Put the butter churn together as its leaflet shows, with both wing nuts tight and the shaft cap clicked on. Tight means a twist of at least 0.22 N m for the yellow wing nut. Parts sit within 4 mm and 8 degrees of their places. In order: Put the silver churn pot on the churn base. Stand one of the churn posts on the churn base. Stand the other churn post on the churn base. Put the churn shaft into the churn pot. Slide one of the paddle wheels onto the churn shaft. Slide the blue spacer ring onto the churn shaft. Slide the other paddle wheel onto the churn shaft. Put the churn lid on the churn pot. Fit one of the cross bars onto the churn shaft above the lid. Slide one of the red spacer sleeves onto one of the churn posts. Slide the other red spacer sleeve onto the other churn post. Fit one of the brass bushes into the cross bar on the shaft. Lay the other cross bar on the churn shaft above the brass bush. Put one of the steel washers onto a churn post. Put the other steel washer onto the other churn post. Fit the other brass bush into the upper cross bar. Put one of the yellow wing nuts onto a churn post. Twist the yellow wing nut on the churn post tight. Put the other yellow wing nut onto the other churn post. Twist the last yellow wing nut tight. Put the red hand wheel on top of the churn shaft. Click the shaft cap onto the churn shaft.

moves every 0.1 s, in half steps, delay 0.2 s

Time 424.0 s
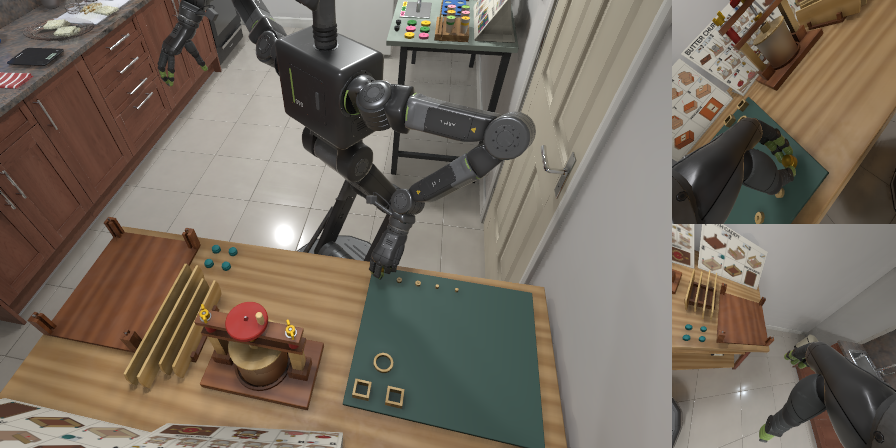C548 R382650543500600500426500433096t515488623i521606624m504606625r487607622l472604602e409618636 L522742428500600500554500584012t515467624i524438625m506442625r490457555l478458551e591638443

L424428438t502479492m499511495
L420428436500504500500
L420428436t502478492i498512496
L422428435498504501500
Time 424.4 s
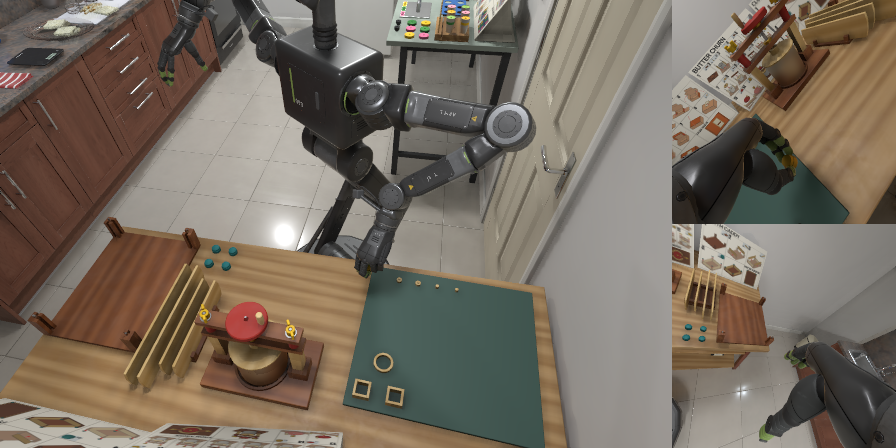C548 R382650543500600500426500433096t515488623i521606624m504606625r487607622l472604602e409618636 L507726415500600500557500582012t515467624i524438625m507442626r490457555l478458551e588635440

L422428438t502477491m499512494
L420426436498504501500i498513495
L419426437500504500500t502476491
L420426436500504500500
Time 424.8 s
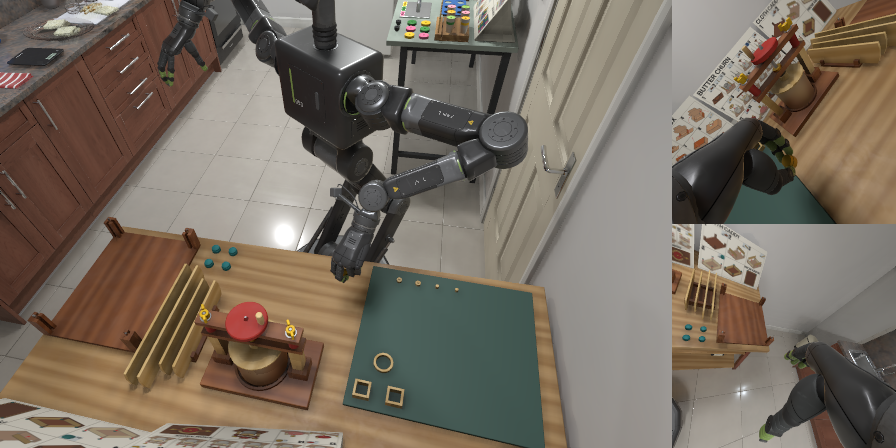C548 R382650543500600500426500433096t515488623i521606624m504606625r487607622l472604602e409618636 L494714405500600499558500581012t515467624i524438625m506442625r490457555l478458551e583640432

L422428438
L422428438500502500500
L420428436500504500500
L420428436
